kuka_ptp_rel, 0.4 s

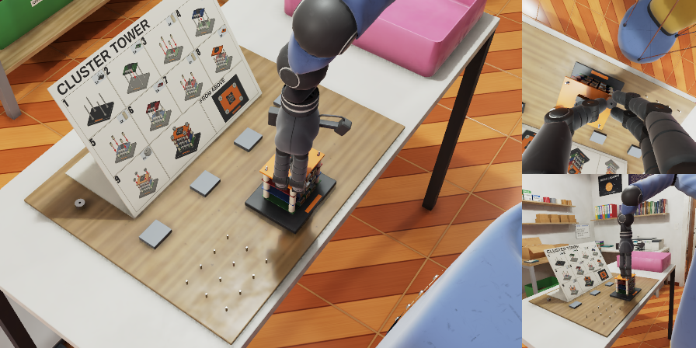R joints 125 23 -109 134 -65 19 70, 507 -17 141, 1 0 -100, -65 76 -1, 6, tips 0 -14 176, 15 14 179, -15 13 178. Torso joints 555. Camera -79 463 1088, 51 -35 -78, -57 -82 0

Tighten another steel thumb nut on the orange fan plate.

PTP_REL {A1 -0.96, A2 0.15, A3 1.13, A4 -0.08, A5 -1.25, A6 0.34, A7 40.73}
GRIP(0.0)
SET_index({index_x 0.0, index_y -1.3, index_z -1.2})
SET_middle({middle_x 0.0, middle_y -1.9, middle_z -0.9})
